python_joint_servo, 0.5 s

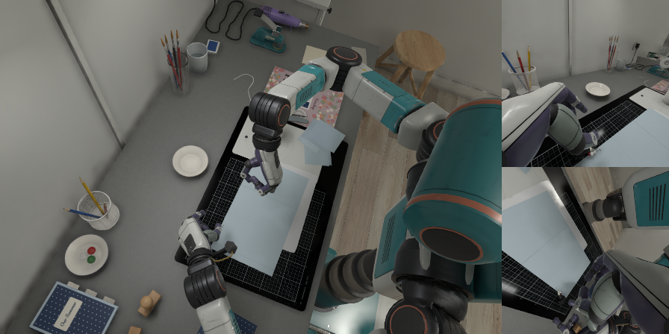R joints 75 42 -64 118 102 -81 -110, 426 -28 168, 42 46 -78, -91 22 -36, 0, tips 18 34 104, 19 62 104, 6 36 87, -9 32 78, -18 32 70. L joints 36 50 -41 113 73 -44 36, 498 70 83, -17 -67 -72, -95 30 -6, 21, tips 15 -20 122, 15 -75 123, 6 -36 87, -9 -31 79, -19 -32 71. Torso joints 319. Camera 393 305 945, 6 -44 -89, -93 -34 11
right.servo_j([1.309, 0.735, -1.125, 2.063, 1.779, -1.420, -1.928])
right.gripper.move(0.000)
right.move_thumb(0.018, 0.034, 0.104)
right.move_index(0.019, 0.062, 0.104)
right.move_middle(0.006, 0.036, 0.087)
right.move_ring(-0.009, 0.032, 0.078)
right.move_little(-0.018, 0.032, 0.070)
left.servo_j([0.632, 0.865, -0.722, 1.979, 1.274, -0.773, 0.623])
left.gripper.move(0.021)
left.move_thumb(0.015, -0.020, 0.122)
left.move_index(0.015, -0.075, 0.123)
left.move_middle(0.006, -0.036, 0.087)
left.move_ring(-0.009, -0.031, 0.079)
left.move_little(-0.019, -0.032, 0.071)
torso.move(0.319)

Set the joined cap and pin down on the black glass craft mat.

right.move_index(0.019, 0.061, 0.104)
right.move_middle(0.006, 0.036, 0.086)
right.move_ring(-0.009, 0.031, 0.078)
right.move_little(-0.018, 0.032, 0.071)
left.servo_j([0.676, 0.894, -0.734, 1.866, 1.512, -0.880, 0.324])
left.gripper.move(0.022)
left.move_thumb(0.015, -0.019, 0.122)
left.move_index(0.015, -0.076, 0.123)
left.move_ring(-0.009, -0.031, 0.078)
left.move_little(-0.018, -0.032, 0.071)
